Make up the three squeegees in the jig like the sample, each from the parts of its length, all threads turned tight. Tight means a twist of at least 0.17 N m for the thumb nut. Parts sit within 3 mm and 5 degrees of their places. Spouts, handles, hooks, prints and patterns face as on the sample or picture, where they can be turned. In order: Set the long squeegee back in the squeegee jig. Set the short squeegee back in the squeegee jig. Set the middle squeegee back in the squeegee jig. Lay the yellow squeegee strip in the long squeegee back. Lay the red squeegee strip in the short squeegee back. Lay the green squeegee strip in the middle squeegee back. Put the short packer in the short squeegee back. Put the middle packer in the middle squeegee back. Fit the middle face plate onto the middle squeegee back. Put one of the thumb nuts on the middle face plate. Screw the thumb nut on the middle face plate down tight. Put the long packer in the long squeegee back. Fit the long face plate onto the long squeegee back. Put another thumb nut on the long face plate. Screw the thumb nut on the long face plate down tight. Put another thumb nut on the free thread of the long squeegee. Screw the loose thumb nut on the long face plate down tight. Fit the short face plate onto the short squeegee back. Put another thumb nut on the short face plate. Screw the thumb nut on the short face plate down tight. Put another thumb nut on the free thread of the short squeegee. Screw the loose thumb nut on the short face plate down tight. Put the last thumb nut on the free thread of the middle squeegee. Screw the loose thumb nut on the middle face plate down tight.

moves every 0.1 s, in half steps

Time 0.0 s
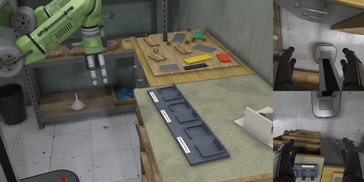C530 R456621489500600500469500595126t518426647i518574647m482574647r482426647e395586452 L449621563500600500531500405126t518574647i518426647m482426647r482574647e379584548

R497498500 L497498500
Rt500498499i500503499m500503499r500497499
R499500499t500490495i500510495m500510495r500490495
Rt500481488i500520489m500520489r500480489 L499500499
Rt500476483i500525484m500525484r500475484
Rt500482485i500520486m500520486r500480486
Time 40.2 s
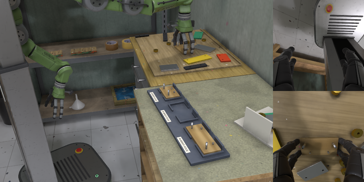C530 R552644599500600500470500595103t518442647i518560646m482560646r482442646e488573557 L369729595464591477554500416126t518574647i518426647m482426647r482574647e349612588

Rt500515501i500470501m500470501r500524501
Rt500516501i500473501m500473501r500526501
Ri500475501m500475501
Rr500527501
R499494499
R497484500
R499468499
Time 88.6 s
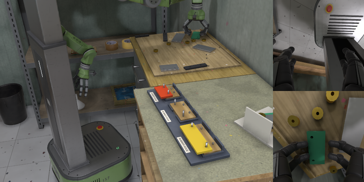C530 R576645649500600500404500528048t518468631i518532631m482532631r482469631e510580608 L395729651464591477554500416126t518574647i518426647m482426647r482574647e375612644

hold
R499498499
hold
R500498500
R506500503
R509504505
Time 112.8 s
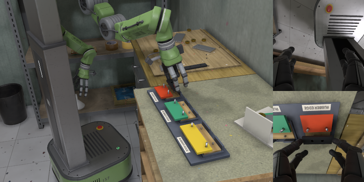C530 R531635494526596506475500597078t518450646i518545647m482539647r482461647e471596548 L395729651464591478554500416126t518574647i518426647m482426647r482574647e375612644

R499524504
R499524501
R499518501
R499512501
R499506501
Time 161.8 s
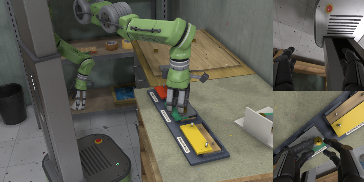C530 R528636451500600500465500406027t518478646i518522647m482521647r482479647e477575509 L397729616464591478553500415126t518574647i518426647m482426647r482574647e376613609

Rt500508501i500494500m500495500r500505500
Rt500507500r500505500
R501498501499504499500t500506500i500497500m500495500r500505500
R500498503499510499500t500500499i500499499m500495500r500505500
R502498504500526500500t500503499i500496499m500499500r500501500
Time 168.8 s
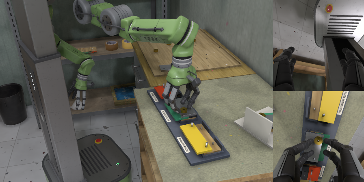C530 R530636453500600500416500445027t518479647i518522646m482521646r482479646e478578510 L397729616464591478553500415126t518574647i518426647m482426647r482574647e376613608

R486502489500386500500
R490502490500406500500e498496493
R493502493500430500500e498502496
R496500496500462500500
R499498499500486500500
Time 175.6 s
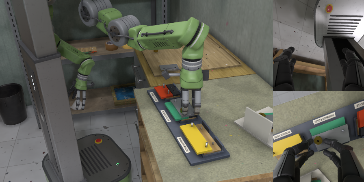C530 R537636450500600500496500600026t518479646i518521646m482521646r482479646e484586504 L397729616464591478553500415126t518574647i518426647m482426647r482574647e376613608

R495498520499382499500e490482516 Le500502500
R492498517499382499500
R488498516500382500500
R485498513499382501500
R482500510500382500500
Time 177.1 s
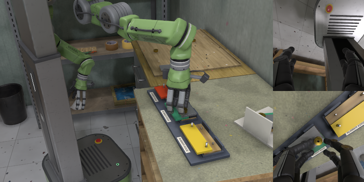C530 R528636451500600500465500406026t518479646i518521646m482521646r482479646e478575509 L397729616464591478553500415126t518574647i518426647m482426647r482574647e375613608

hold
hold
Rt500502500i500498500m500498500r500502500
R500498503501502501500t500505500i500493500m500496500r500504500
R499498504501504501500i500491500
R499498504500510500500t500505500i500496500m500496500r500504500
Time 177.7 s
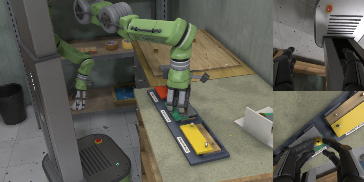C530 R528636451500600500464500407021t518482647i518519647m482518646r482482646e478575509 L397729616464591478553500415126t518574647i518426647m482426647r482574647e375613608

R500500506500524500500t500499500i500501500m500496500r500504500
R503500508500542500500m500496500r500504500
R506500511500570500500m500496500r500504500
R507500513500592500500t500505499i500494498m500498499r500502499
R512498511500604500500t500509497i500488496m500494497r500506497
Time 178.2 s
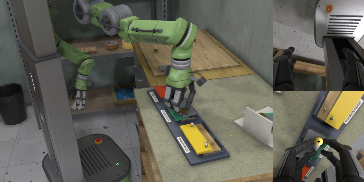C530 R529637453500600500425500434022t518481647i518519647m482513646r482487646e478578510 L397729616464591478553500415126t518574647i518426647m482426647r482574647e375613608

R513498510500606500500t500512496i500484494m500490495r500510495
R514498505500608500500i500485495
R516498504500608500500
R516498501500606500500
R514498497500604500500
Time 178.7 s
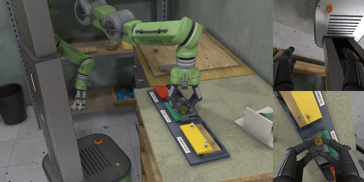C530 R533637454500600500403500523018t518484646i518518646m482507643r482494643e480583509 L397729616464591478553500415126t518574647i518426647m482426647r482574647e375613608

R511498497500586500500m500497499
R507496498500564500500
R503498500500534500500
hold
hold
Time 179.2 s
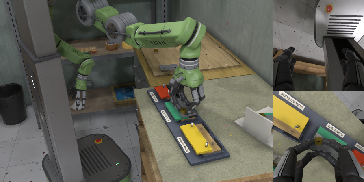C530 R535637453500600500425500566018t518484646i518517646m482507643r482493643e482584508 L397729616464591478553500415126t518574647i518426647m482426647r482574647e375613608

R500498500500514500500t500511496i500483494m500494498r500506498
R503498497500532500500t500514494i500479491m500490495r500510495
R504498496500554500500t500515494i500478491m500489495r500511495
R504496493500570500500t500516494i500477490m500489495r500511495
R504498490500580500500
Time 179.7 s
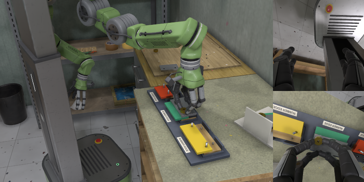C530 R536637452500600501451500587017t518484646i518517646m482506643r482494642e483586506 L397729616464591478553500415126t518574647i518426647m482426647r482574647e375613608

R503498489499586501500
R503498489499588501500e507502490
R500498489500586500500
R498498490499570499500
R498498493499552499500
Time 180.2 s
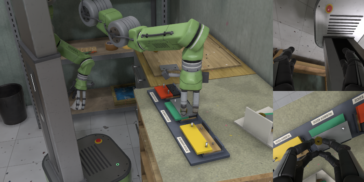C530 R537637448500600500522500597017t518484647i518517646m482506643r482494643e485587504 L397729616464591478553500415126t518574647i518426647m482426647r482574647e376613608

R499496499500528500500
hold
hold
R499498501500500500500
R499498501500502500500
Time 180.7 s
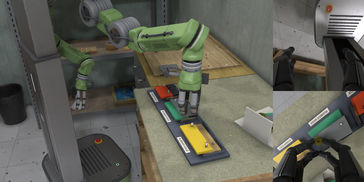C530 R536636448500600500534500594017t518484647i518517646m482506643r482494643e485588503 L397729616464591478553500415126t518574647i518426647m482426647r482574647e376613608

R499498499500512500500
R499498499500526500500
R496498496500546500500
R496496493500562500500
R493498493500574500500
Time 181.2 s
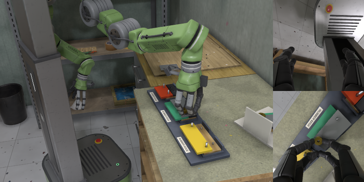C530 R536637447500600500561500579017t518484647i518517646m482506643r482494643e485589503 L397729616464591478553500415126t518574647i518426647m482426647r482574647e376613608

R490498493500578500500
R489498495500580500500
R489498495500580500500
R489498497500580500500
R489496500500576500500
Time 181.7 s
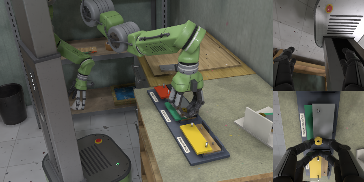C530 R533637445500600500598500521017t518484647i518517646m482506643r482494643e484592502 L397729616464591478553500415126t518574647i518426647m482426647r482574647e376613608

R490498502500562500500
R493498502500546500500
R496498502500526500500
hold
hold
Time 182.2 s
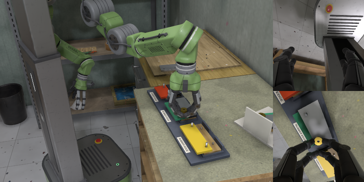C530 R531637445500600500599500486017t518484647i518517646m482506643r482494643e483593502 L397729616464591478553500415126t518574647i518426647m482426647r482574647e376613608

R499498501499514499500
R494498503499532499500
R490498504500556500500t500517493i500479491
R489498506501572499500
R489498509501584499500
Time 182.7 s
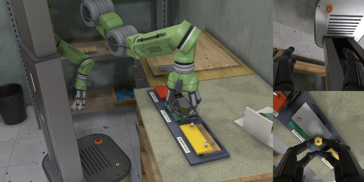C530 R530637445500600500588500452017t518484647i518516646m482506643r482494643e482595502 L397729616464591478553500415126t518574647i518426647m482426647r482574647e376613608

R490498510500590500500
R490498513500594500500
R493498513500590500500
R495498511500574500500
R497496509500554500500
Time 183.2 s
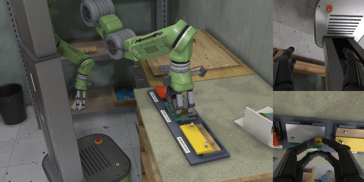C530 R528637448500600500530500405017t518484647i518517646m482506643r482494643e481599504 L397729616464591478553500415126t518574647i518426647m482426647r482574647e376613608

R497498506500530500500
hold
hold
R500496500500498500500t501512495i500483494m500492497r500508497
R500496500500496500500t500504498i500494498m500497499r500503499
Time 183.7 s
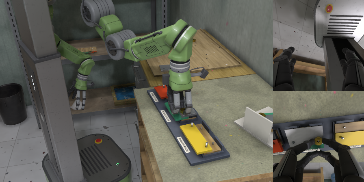C530 R528637449500600500518500402017t518484647i518517647m482506643r482494643e481599504 L397729616464591478553500415126t518574647i518426647m482426647r482574647e376613608

R500496500500492500500t500499500i500501500m500501500r500499500
R500496500499486499500t500499500i500501500
R501496499499470499500t500499500i500502500m500502500r500498500
R501494496500450500500t500498500i500502500m500502500r500498500
R504496490500424500500t500496500i500504500m500507501r500493501e504478493 Le500502500
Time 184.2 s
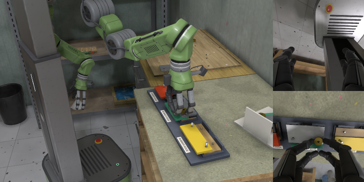C530 R528636448500600500539500408022t518481647i518520647m482508643r482492643e481598504 L397729616464591478553500415126t518574647i518426647m482426647r482574647e376613608

R508496488500402500500t500497500m500510502r500490502
R510500490500390500500i500502499m500510502r500490502
R513498493500386500500t500500499i500500499m500508502r500492502
R515498495499386499500i500499500
R517496500499386499500m500503501r500497501
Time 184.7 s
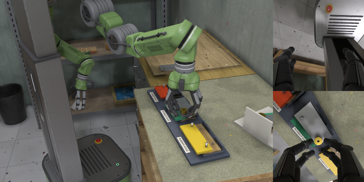C530 R531636445500600500598500479027t518479647i518522646m482520646r482481646e483593502 L397729616464591478553500415126t518574647i518426647m482426647r482574647e375613608

R517498502500388500500
R514498505500386500500
R513498510499386499500
R513498512499386499500
R510498515500386500500
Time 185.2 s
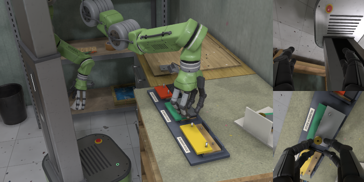C530 R536636446500600500570500572027t518479646i518521647m482521646r482479646e485589502 L397729616464591478553500415126t518574647i518426647m482426647r482574647e375613608

R506498517500386500500
R503498517500386500500
R502498518499388499500e495482514 Le500502500
R498498520499386499500
R493498519500388500500
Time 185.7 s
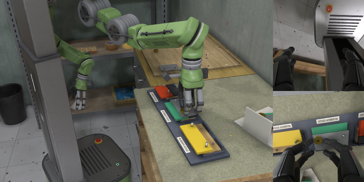C530 R537636451500600500476500597027t518479646i518521647m482521646r482479646e484585506 L397729616464591478553500415126t518574647i518426647m482426647r482574647e375614608

R490498516500386500500
R488498513500386500500
R483498512500386500500
R482500510500386500500
R482500508500386500500
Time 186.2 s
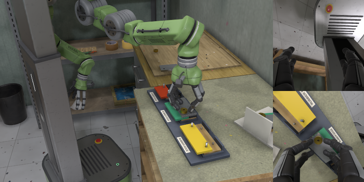C530 R534636454500600500405500530027t518479646i518521647m482521646r482479646e480582509 L397729616464591478553500415126t518574647i518426647m482426647r482574647e375613608

R482498502499388499500
R482498496499388499500
R483498495500386500500
R484500493500386500500
R487502490500390500500
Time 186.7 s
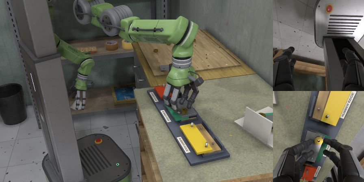C530 R529636453500600500424500435027t518479646i518521647m482521646r482479646e478578510 L397729616464591478553500415126t518574647i518426647m482426647r482574647e375613608

R490502490500410500500
R493500493500434500500
R496500496500462500500
Re500492500
hold
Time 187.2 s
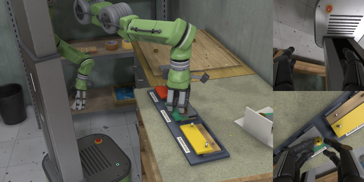C530 R528636451500600501466501406027t518479646i518521647m482521646r482479646e478575509 L397729616464591478553500415126t518574647i518426647m482426647r482574647e375613608

hold
Rt500502500i500497499m500498500r500502500
R499498501497502500500t500508500i500494499m500496500r500504500
Rt500507500i500495500
R500498503500502500500t500504500i500496500m500496500r500504500
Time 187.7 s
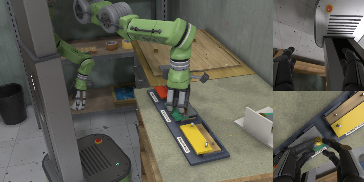C530 R528637451500600500465500406020t518483647i518518647m482518646r482482646e477575509 L397729616464591478553500415126t518574647i518426647m482426647r482574647e376613608

R500498503500506500500t500498500i500501500m500496500r500504500
R500498503500512500500m500496501r500504501
R500498506500528500500m500496500r500504500
R503498508500546500500t500508498i500490497m500494498r500506498
R504498510500566500500t500514496i500482494m500487494r500513494
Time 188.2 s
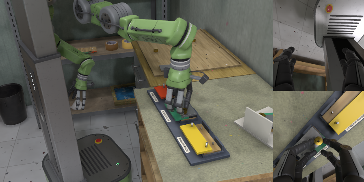C530 R528636452500600500447500415021t518482647i518519646m482512646r482488646e478576510 L397729616464591478553500415126t518574647i518426647m482426647r482574647e376613608

R506498511500578500500t500517494i500477491m500482491r500518491
R509498511500584500500m500486493r500514493
R510498510500584500500t501516493i500476490m500488494r500512494
R511498505499586499500
R511498505499582499500
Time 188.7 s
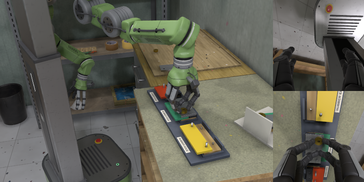C530 R531636453500600500404500472017t518485647i518517646m482506643r482494643e479580510 L397729616464591478553500415126t518574647i518426647m482426647r482574647e376613608

R510498504500568500500
R506498503501550499500
R503498503500528500500
R500498503500510500500
hold
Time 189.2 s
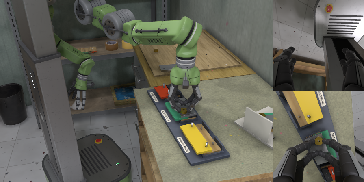C530 R533636454500600500400500510017t519485647i518517646m482506643r482494643e480582509 L397729616464591478553500415126t518574647i518426647m482426647r482574647e376613608

hold
R501498501500510500500
R504498501500524500500
R507498501500544500500
R508498500500558500500
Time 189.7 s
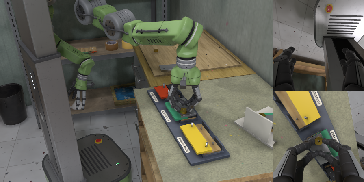C530 R533636454500600500403500526017t518485647i518518647m482506643r482494643e480582509 L397729616464591478553500415126t518574647i518426647m482426647r482574647e376613608

R507498498499556499500
R506498500499542499500
R504498501500524500500
R501498501
hold
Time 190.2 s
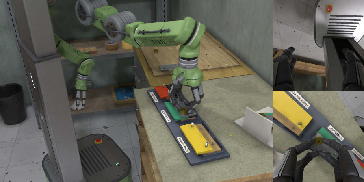C530 R535636453500600500416500554017t518484647i518518647m482506643r482494643e482583508 L397729616464591478553500415126t518574647i518426647m482426647r482574647e376613608

hold
R501498501500518500500
R503498500500532500500
R503498500500526500500
hold
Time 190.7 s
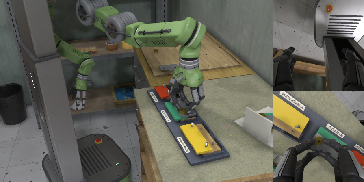C530 R535636453500600500424500565018t518484647i518518647m482506643r482494643e482584507 L397729616464591478553500415126t518574647i518426647m482426647r482574647e376613608

hold
R501498501499516499500
R504498498499532499500
R504498498500532500500
R500498497500524500500
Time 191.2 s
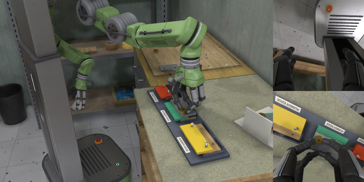C530 R536636453500600500436500577016t518485646i518517647m482506643r482494643e483585507 L397729616464591478553500415126t518574647i518426647m482426647r482574647e376613608

hold
R497498497
R496498499500502500500
hold
hold
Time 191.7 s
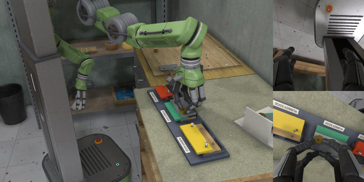C530 R536636452500600500441500581015t518485646i518517647m482506643r482494643e483585507 L397729616464591478553500415126t518574647i518426647m482426647r482574647e376613608

hold
Rt500508497i500488495m500494497r500506497
Rt500499500i500499500m500499500r500501500
Ri500501500m500501500r500499500
R497500500t500498500i500501500m500502500r500498500
Ri500502500m500502500r500498500
Rt500498500i500502500m500503500r500497500
